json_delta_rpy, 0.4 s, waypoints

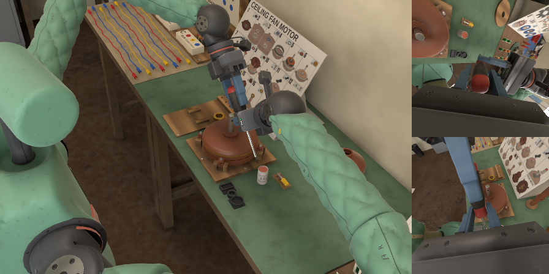R 579 40 216, 1 77 -64, 100 -2 0, 27. L 580 70 251, 1 -64 -77, 5 -76 64, 41. Camera 59 -757 963, 35 68 -65, 89 -46 -1

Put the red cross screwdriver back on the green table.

{"right": {"position": {"x": 0.1, "y": 0.1, "z": 0.1}, "rotation": {"roll": 0.0, "pitch": -0.1, "yaw": -0.1}, "grip": 0.01}, "left": {"position": {"x": -0.6, "y": 4.0, "z": 5.0}, "rotation": {"roll": 0.0, "pitch": 0.1, "yaw": -0.1}, "grip": 0.45}}
